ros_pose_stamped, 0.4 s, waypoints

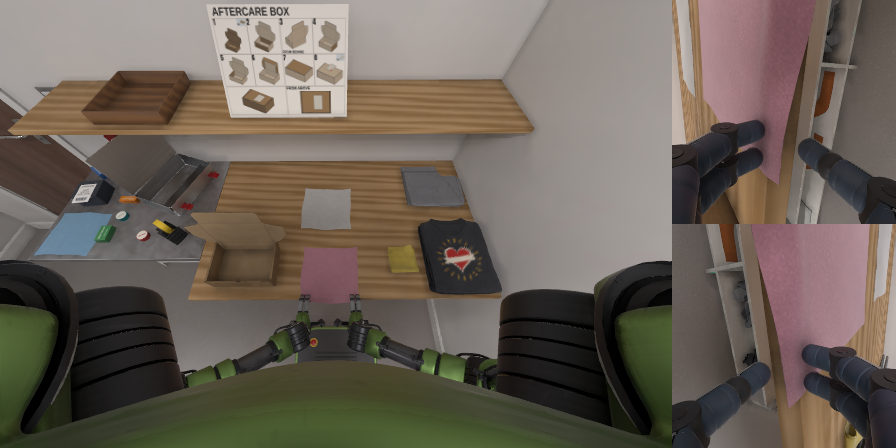R 284 -75 -5, 82 0 -58, 58 0 82, 23, tips 0 -19 145, 12 22 146, -12 22 146. L 282 126 -6, 82 0 -58, -58 0 -82, 25, tips 0 19 145, 12 -22 147, -12 -23 146. Base. Head 0 60. Camera 98 0 975, 50 0 -87, 0 -100 0
right_pose: {position: {x: 0.2840, y: -0.0754, z: -0.0054}, orientation: {x: 0.626, y: 0.629, z: 0.326, w: 0.325}}
right_gripper: {position: 0.0232}
right_thumb: {thumb_x: 0.0000, thumb_y: -0.0187, thumb_z: 0.1451}
right_index: {index_x: 0.0115, index_y: 0.0216, index_z: 0.1463}
right_middle: {middle_x: -0.0115, middle_y: 0.0217, middle_z: 0.1463}
left_pose: {position: {x: 0.2824, y: 0.1256, z: -0.0057}, orientation: {x: -0.628, y: 0.627, z: -0.325, w: 0.326}}
left_gripper: {position: 0.0245}
left_thumb: {thumb_x: 0.0000, thumb_y: 0.0192, thumb_z: 0.1451}
left_index: {index_x: 0.0115, index_y: -0.0224, index_z: 0.1466}
left_middle: {middle_x: -0.0115, middle_y: -0.0225, middle_z: 0.1465}
base: {forward: 0.0000, left: 0.0000, turn_left: 0.000}
head: {pan: 0.001, tilt: 1.048}

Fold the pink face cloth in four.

right_pose: {position: {x: 0.2832, y: -0.0754, z: -0.0056}, orientation: {x: 0.626, y: 0.629, z: 0.326, w: 0.324}}
right_gripper: {position: 0.0236}
right_thumb: {thumb_x: 0.0000, thumb_y: -0.0214, thumb_z: 0.1454}
right_index: {index_x: 0.0115, index_y: 0.0194, index_z: 0.1464}
right_middle: {middle_x: -0.0115, middle_y: 0.0185, middle_z: 0.1461}
left_pose: {position: {x: 0.2825, y: 0.1249, z: -0.0057}, orientation: {x: -0.628, y: 0.627, z: -0.326, w: 0.326}}
left_gripper: {position: 0.0232}
left_thumb: {thumb_x: 0.0000, thumb_y: 0.0207, thumb_z: 0.1451}
left_index: {index_x: 0.0115, index_y: -0.0185, index_z: 0.1465}
left_middle: {middle_x: -0.0115, middle_y: -0.0189, middle_z: 0.1466}
base: {forward: 0.0000, left: 0.0001, turn_left: 0.000}
head: {pan: -0.001, tilt: 1.048}
